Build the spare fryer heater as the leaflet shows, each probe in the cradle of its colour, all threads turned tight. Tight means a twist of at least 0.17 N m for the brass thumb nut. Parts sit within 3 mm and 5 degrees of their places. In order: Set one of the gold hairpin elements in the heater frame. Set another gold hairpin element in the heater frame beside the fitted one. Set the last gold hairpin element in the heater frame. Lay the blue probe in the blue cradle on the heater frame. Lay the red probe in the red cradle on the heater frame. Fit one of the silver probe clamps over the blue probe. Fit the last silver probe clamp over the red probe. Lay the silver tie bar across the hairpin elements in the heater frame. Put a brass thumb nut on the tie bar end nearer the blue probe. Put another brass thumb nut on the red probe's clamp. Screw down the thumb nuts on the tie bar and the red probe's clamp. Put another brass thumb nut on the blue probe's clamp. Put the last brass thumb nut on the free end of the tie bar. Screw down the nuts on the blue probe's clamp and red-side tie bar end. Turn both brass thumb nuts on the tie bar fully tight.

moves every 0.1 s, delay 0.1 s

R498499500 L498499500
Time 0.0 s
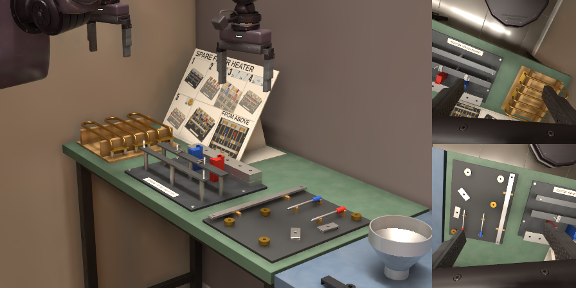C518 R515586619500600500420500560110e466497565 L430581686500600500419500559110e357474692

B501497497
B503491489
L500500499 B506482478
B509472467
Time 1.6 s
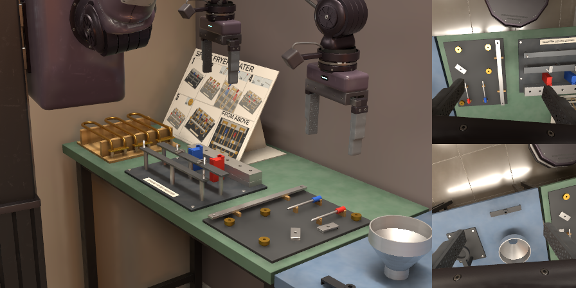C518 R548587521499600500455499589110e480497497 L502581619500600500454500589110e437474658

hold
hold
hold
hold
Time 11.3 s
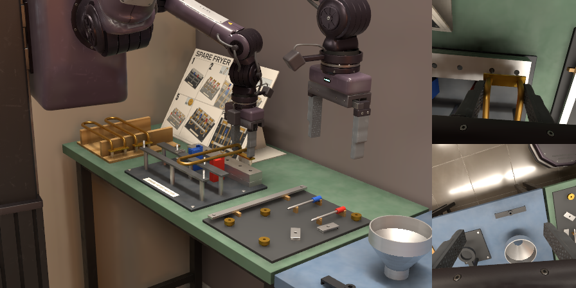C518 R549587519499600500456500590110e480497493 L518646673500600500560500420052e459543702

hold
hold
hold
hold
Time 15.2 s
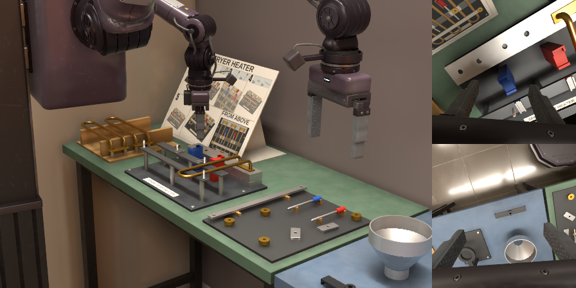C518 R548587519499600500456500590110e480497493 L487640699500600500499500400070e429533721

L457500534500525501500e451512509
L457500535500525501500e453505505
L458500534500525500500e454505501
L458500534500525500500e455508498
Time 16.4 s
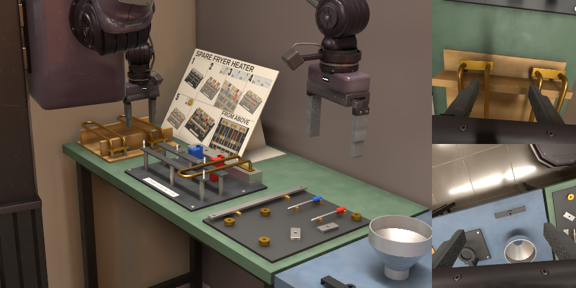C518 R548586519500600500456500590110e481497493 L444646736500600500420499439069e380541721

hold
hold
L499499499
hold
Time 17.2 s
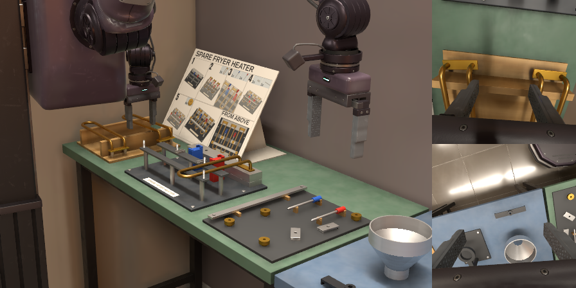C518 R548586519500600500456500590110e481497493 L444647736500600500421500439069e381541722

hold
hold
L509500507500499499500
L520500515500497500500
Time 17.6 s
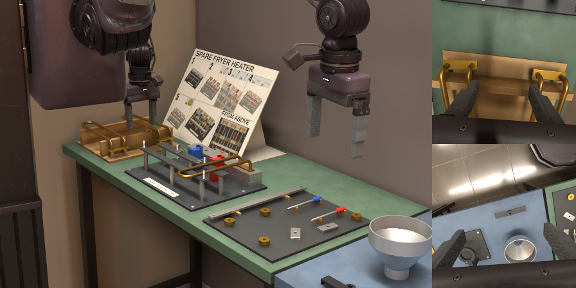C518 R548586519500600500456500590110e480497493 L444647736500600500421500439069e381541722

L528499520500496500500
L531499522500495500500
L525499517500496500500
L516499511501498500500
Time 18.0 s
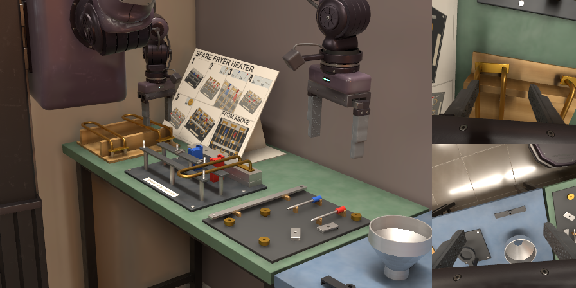C518 R549587519499600500456500590110e481497493 L457647745500600499425499434069e394540725

L507499506501499499500
hold
hold
hold
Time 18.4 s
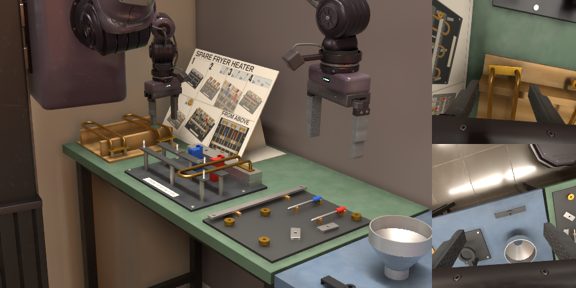C518 R548586519500600500456500590110e480497493 L460646747500600500426500433069e399540725

L499507499
L499515499
L498518499
L499518499500500500500
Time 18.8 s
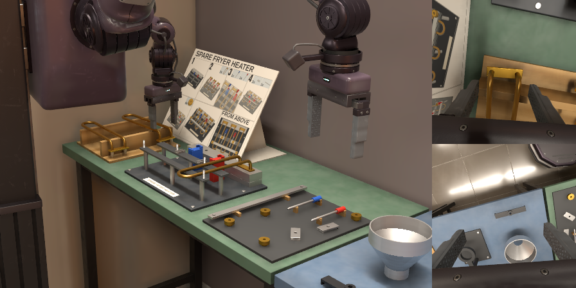C518 R548586519500600500456500590110e480497493 L460652747500600500426500433069e401542725

L499516500
L499512500
L499506500
hold
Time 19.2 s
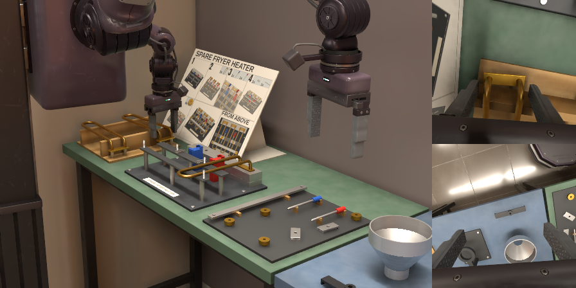C518 R548586519500600500456500590110e480497493 L460658747500600500426500433069e404544725

hold
L499499499500500500460
L499499499500500500460
L499499499500500500460
hold
L499500500500500500460
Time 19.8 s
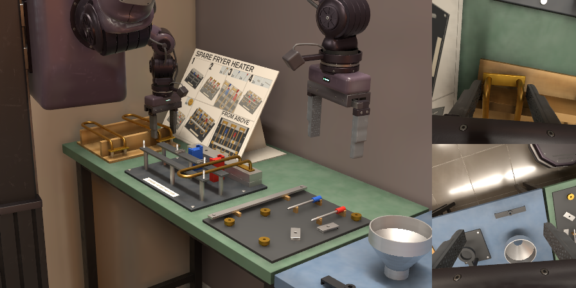C518 R548586519500600500456500590110e480497493 L460658747500600500426500433056e404544725

L499500500500500500490
L499498500500500500490
L500487500500500500490
L500474500
L499462499
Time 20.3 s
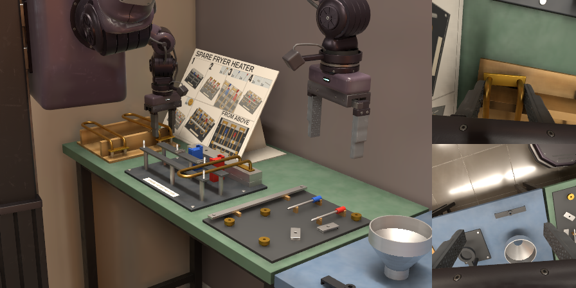C518 R548587519499600500456500590110e480497493 L460656747500600500426500433052e403543725

L500456497500499500500e488485499
L505459492500495500500
L511467485500489501500
L517482477500482501500
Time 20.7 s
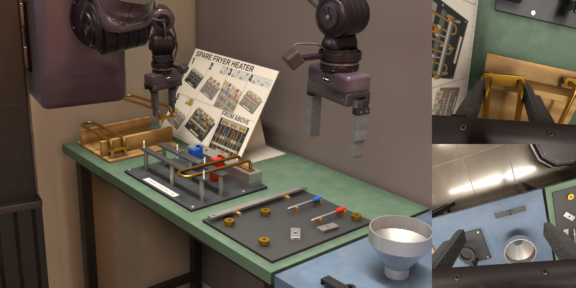C518 R548586519500600500456500590110e480496493 L461638746501600500428501430052e397538725

L524493471500477500500
L527498465500474500500
L530499461500471500500
L530499460500469501500
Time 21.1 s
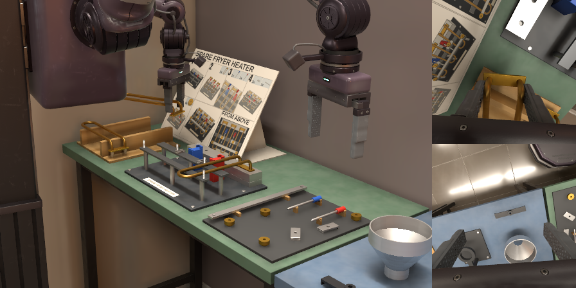C518 R548587519499600500456500590110e481497493 L471634733500600500456500410052e403537725

Re502500502 L530499461501469500500e536499498
L531499461501470500500
L531498461500470500500
L530499461499469500500
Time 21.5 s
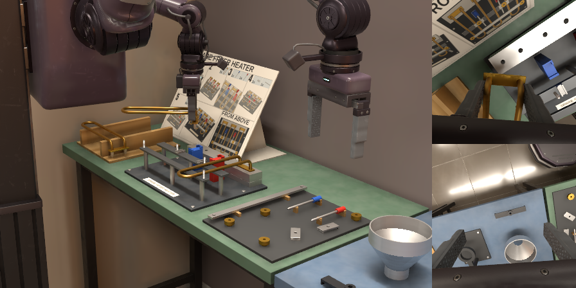C518 R548587519500600500456500590110e480496493 L487634713500600501508501400052e421538723

L529500461500470500500e539499489
L526501466500474500500e538497486
L521505472500478500500e531502488
L514518481500484500500
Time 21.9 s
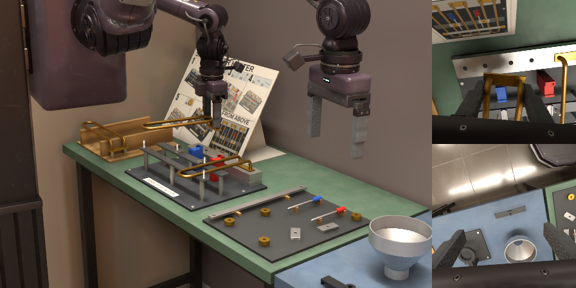C518 R548587519499600500456500590110e480497494 L499634699500600500545500411052e433538720

L508528489500491500500
L502527495499496500500
L499519499
L498509501
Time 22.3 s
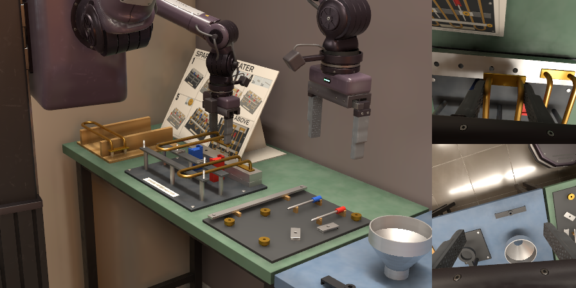C518 R549587519499600500456500590110e480497493 L504644692500600500560500420052e441544716

L498502500500500500500
hold
hold
hold
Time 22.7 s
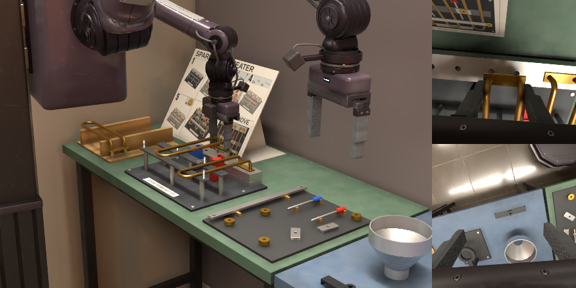C518 R548587519500600500456500590110e480497493 L503647692500600500560500420052e441545716

hold
L498498501
L498498502
hold
hold
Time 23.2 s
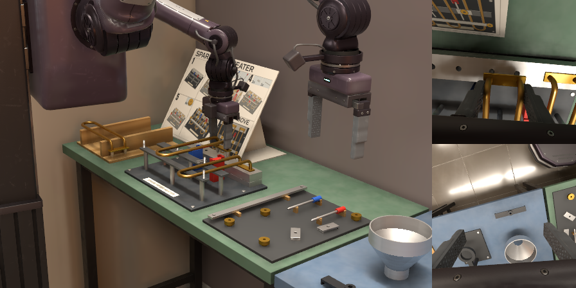C518 R548587519499600500456500590110e480497493 L503647693500600500560500420052e441545716

hold
L499504500
L499509500
L499511500
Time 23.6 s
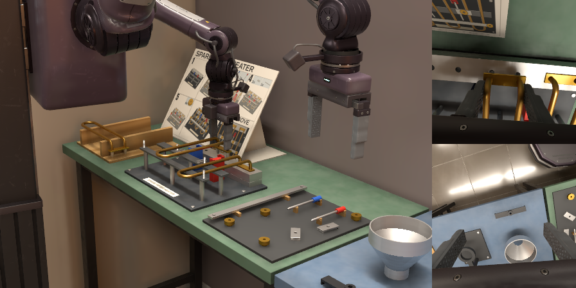C518 R548587519499600500456500590110e480497493 L503648693500600500560500420052e441545716

L499511500
L498511501
L498510501
L499505500
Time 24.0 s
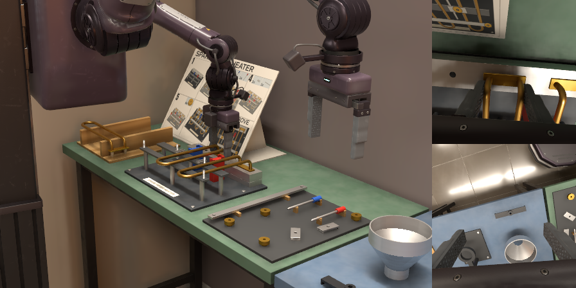C518 R548587519499600500456500590110e480497493 L503654693500600500560500420053e442548715

hold
hold
hold
L498503500500500500517
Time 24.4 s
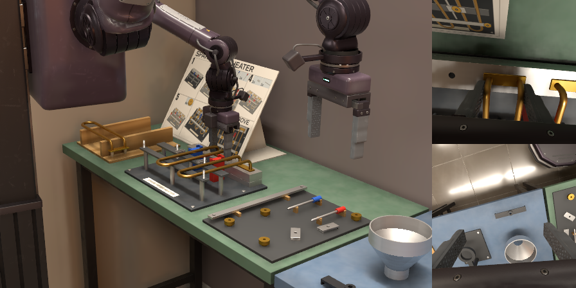C518 R548587519500600500456500590110e480497494 L503654693500600500560500420052e442549714

hold
hold
hold
hold
hold
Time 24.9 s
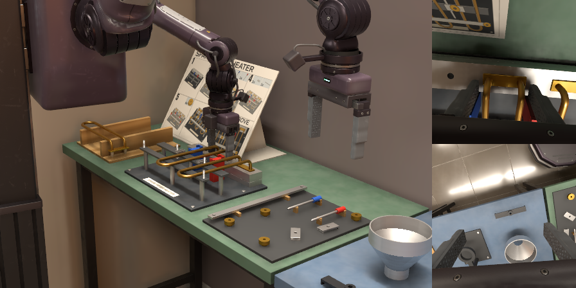C518 R549587519499600500456500590110e480497494 L503655693500600500560500420069e442549714

L498492500
L498479500
L496470502500502500500
L490466505500506500500
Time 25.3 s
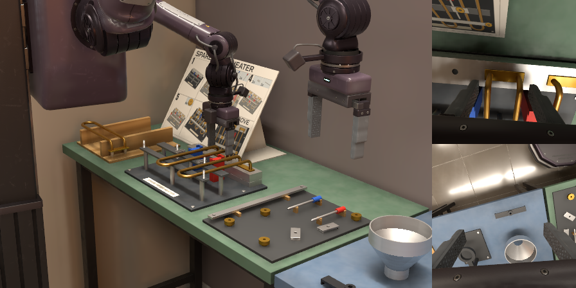C518 R548587519499600500456500590110e480497493 L503649693500600500559500420069e441547715

L478474508500512500500
L463488513500520500500
L453497518499526501500
Re502500501 L451500520499529500500e457492512
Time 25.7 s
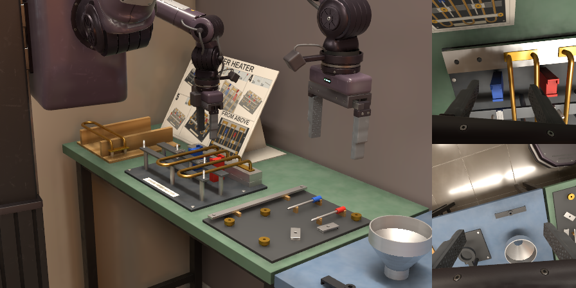C518 R549587519499600500456500590110e480497493 L491640697500600501538500408069e430541721

L450500519500529500500
L450500518500529500500
L450500519500529500500
L450500519500529500500
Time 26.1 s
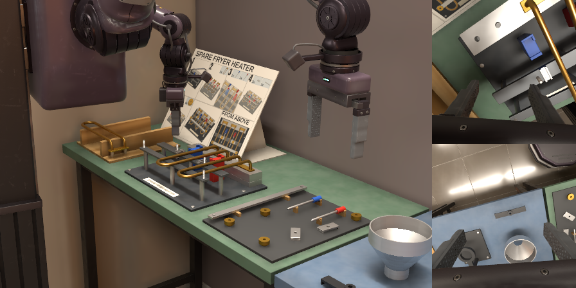C518 R548587519499600500456500590110e480497494 L467640708501600500489500401069e402539725

L449500518500529501500
L450500519500529501500
L450500519500529500500
L450500518500529500500
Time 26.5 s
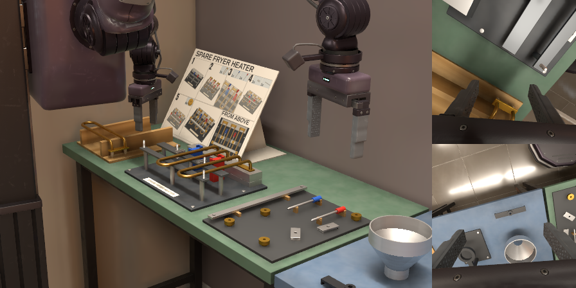C518 R548586519499600500456500590110e480497494 L447640715500600500452500413069e383540722

L454501516500527500500
L461505515500524500500
L472510511500517501500
L486515506500509501500
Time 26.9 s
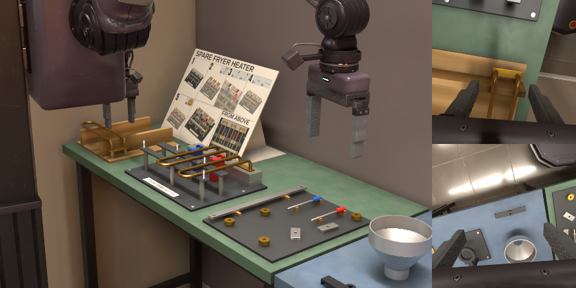C518 R548586519500600500456500590110e481497494 L428642723501600500422500437069e362543713

L495514502
hold
hold
hold
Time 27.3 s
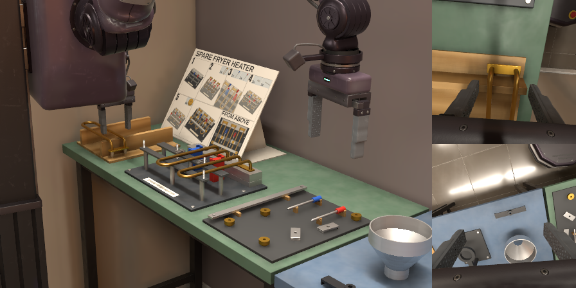C518 R549587519499600500456500590110e481497494 L427647724500600500419500441069e362543712

hold
hold
hold
L500500499
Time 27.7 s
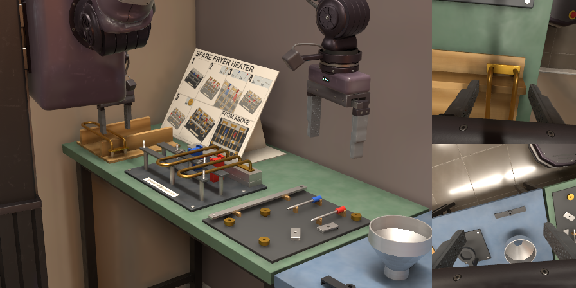C518 R548586519500600500456500590110e481497494 L426646724500600500419500441069e362543712

hold
hold
L499500499
hold
L500501499
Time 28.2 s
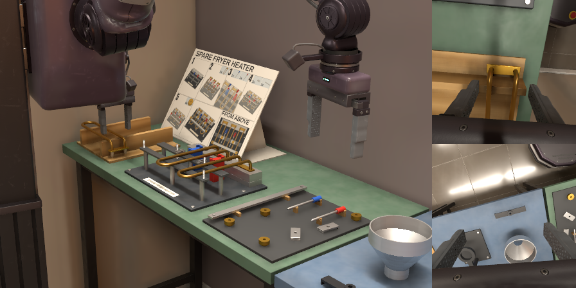C518 R548586519500600500456500590110e481497494 L427647723500600500419500441069e362543712

L500507500
L500515500
L500518500
L499518500
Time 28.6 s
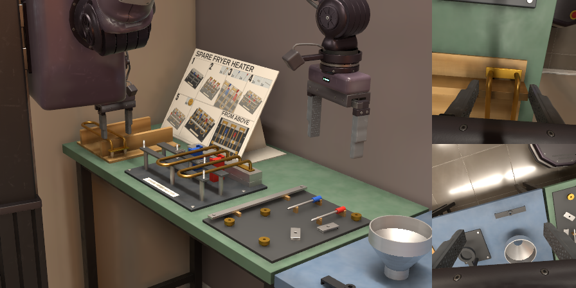C518 R548586519500600500456500590110e481497494 L427651723500600500419499441069e364543714

L499516500
L499512500
L499507499
hold
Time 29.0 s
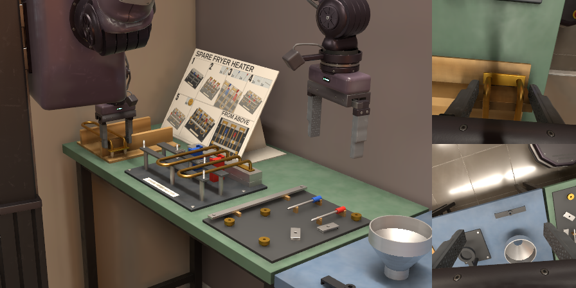C518 R548586519500600500456500590110e481497494 L427658723500600500419499441069e368543716

L499499500
hold
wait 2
L500499499500500500460
L500499499500500500460
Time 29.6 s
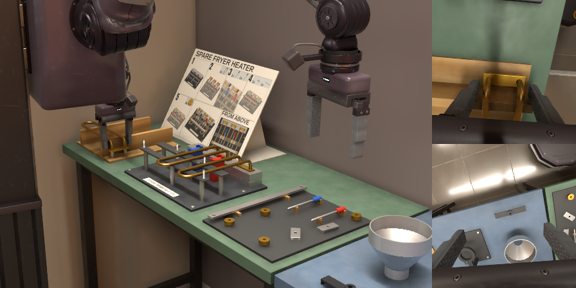C518 R548586519500600500456500590110e481497494 L427658723500600500419500441069e368543716

L499500500501500500460
L499500500501500500460
L499500499500500500460
L499500499500500500490
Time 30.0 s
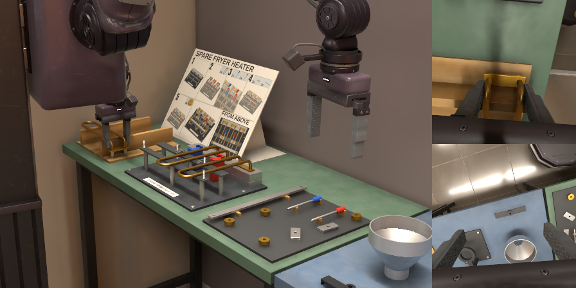C518 R548586519500600500456500590110e481497494 L427658723500600501419500441053e369543716

L499492499500500500490
L499480499500500500490
L500467500e485497492
L500456500500500500500e484496491
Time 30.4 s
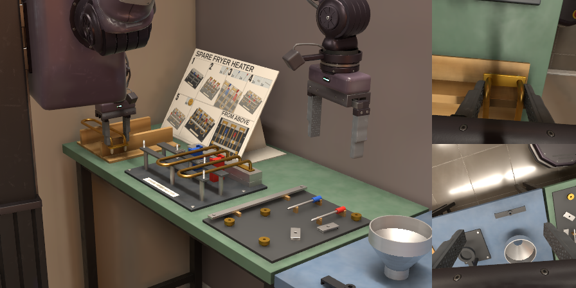C518 R548586519499600500456500590110e481497494 L427654723500600500419500441053e366543715

L505456498500496500500
L514464497500489500500
L526476496500481501500
L537490494500474501500
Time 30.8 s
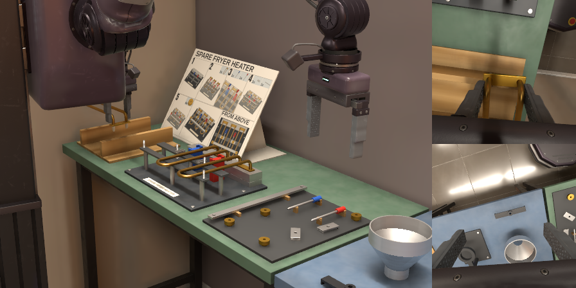C518 R548586519500600500456500590110e481497494 L431635723501600500427501431052e364541714

L545497493500468500500
L549499492501464500500
L551499491501463500500
L552499491501462500500
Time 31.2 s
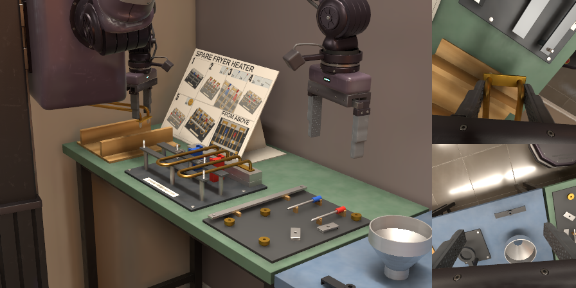C518 R549587519499600500456500590110e481497494 L449634720500600500463500407052e380541721

L551499491501461500500e555497510
L550499491500462499500e554498505
L547499492500465499500e550501501
L540501492500469500500e546503498
